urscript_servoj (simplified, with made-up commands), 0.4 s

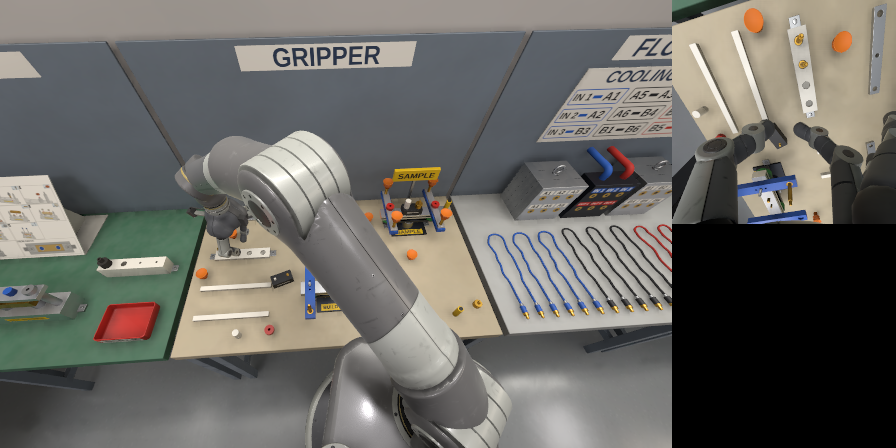R joints -58 44 0 83 -18 63 45, 398 537 1026, 1 -1 -100, 100 -6 1, 25, tips 0 -25 176, 30 124 157, 0 23 178, -30 125 157. Torso joints 865. Base. Camera 13 169 1725, 59 10 -80, 17 -99 0
servoj([-1.0111, 0.7612, 0.0027, 1.4433, -0.3136, 1.1038, 0.7843])
rq_move(213)
set_thumb([0.000, -0.025, 0.176])
set_index([0.030, 0.124, 0.157])
set_middle([0.000, 0.023, 0.178])
set_ring([-0.030, 0.125, 0.157])
set_torso([0.865])
set_base([0.000, 0.000, 0.0000])

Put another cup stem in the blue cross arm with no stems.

servoj([-1.0648, 1.0652, -0.1044, 1.0243, -0.2365, 1.2414, 1.1803])
set_index([0.030, 0.124, 0.158])
set_ring([-0.030, 0.124, 0.157])
set_base([0.000, 0.000, 0.0001])
